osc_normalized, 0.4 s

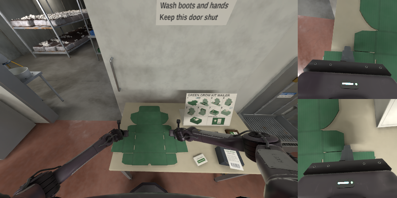R 543 -214 15, 53 0 -85, 0 -100 0, 0. L 540 212 15, 53 0 -85, 1 -100 0, 0. Base. Head 0 45. Camera 138 -2 819, 71 0 -71, 0 -100 0

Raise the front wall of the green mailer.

[-0.298, 0.023, 0.004, 0.000, 0.000, 0.000, 1.00, -0.299, 0.017, 0.001, 0.000, 0.000, 0.000, 0.99, 0.000, 0.000, 0.000, 0.000, 0.000]
